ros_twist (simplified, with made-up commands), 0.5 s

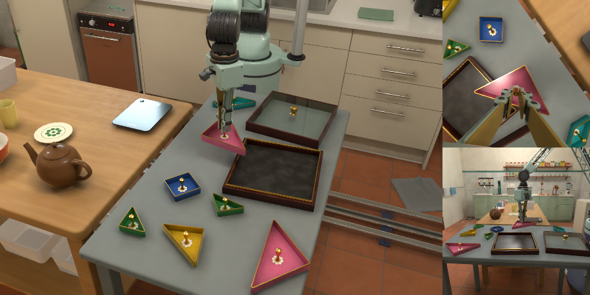R 739 133 125, 0 1 -100, -71 -71 -1, 14. Camera 1854 556 892, -75 -29 -59, -37 93 1

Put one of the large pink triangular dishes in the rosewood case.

twist: {linear: {x: 0.001, y: 0.000, z: 0.011}, angular: {x: -0.01, y: 0.00, z: 0.00}}
gripper: {position: 0.000}
